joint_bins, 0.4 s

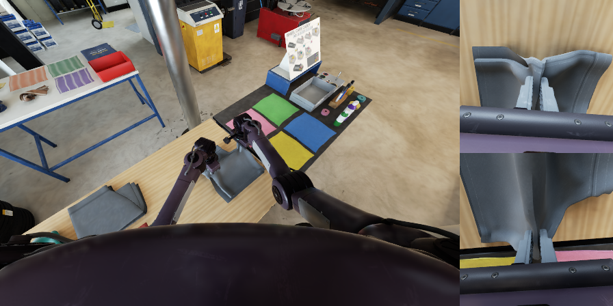R joints 37 -9 -16 43 -12 -80 78, 597 -55 927, 0 -1 -100, 75 66 0, 10. L joints 5 -2 -17 86 -7 -92 -24, 464 97 930, 0 0 -100, 75 66 0, 10. Torso joints 943. Base. Head 0 58. Camera 126 0 1640, 53 0 -85, 0 -100 0

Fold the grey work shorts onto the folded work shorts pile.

111 133 134 171 107 112 150 14 127 134 121 148 126 117 128 14 128 128 128 128 128 128
